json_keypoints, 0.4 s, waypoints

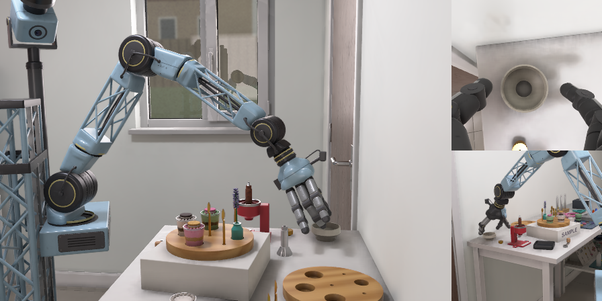R 757 -436 67, 46 -33 -83, -53 -84 4, 97, tips 0 -61 176, 30 118 162, 0 59 178, -30 119 162. Camera 222 -1555 417, 23 96 -14, 97 -23 -1
{"arm": {"points": [702.1, -396.1, 165.8, 788.4, -386.0, 64.4, 725.7, -485.0, 68.9], "thumb": [0.0, -61.3, 176.2], "index": [30.3, 118.2, 162.4], "middle": [0.0, 59.3, 178.4], "ring": [-30.3, 119.3, 161.8]}}

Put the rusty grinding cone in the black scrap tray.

{"arm": {"points": [651.4, -380.0, 230.1, 729.1, -380.4, 127.4, 677.0, -457.8, 130.7], "thumb": [0.0, -48.7, 176.1], "index": [30.3, 124.8, 157.0], "middle": [0.0, 46.4, 178.3], "ring": [-30.3, 125.0, 157.1]}}
